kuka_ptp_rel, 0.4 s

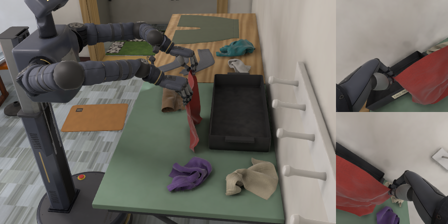R joints 119 37 -123 107 48 -50 93, 640 -133 267, 32 8 -94, 95 1 32, 0, tips 14 48 124, 23 53 127, 4 51 125, -12 47 122, -28 49 109. L joints 80 35 -72 105 35 -77 69, 640 93 268, 32 -9 -94, -95 0 -32, 0, tips 14 -50 122, 22 -56 127, 3 -48 125, -13 -47 122, -27 -49 109. Torso joints 688. Base. Camera 801 -1345 1019, -16 82 -55, 99 15 -6

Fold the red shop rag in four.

R: PTP_REL {A1 -2.26, A2 2.08, A3 -0.35, A4 5.30, A5 -0.98, A6 -2.19, A7 2.26}
L: PTP_REL {A1 -3.33, A2 1.51, A3 -0.82, A4 5.11, A5 0.00, A6 -3.02, A7 3.00}
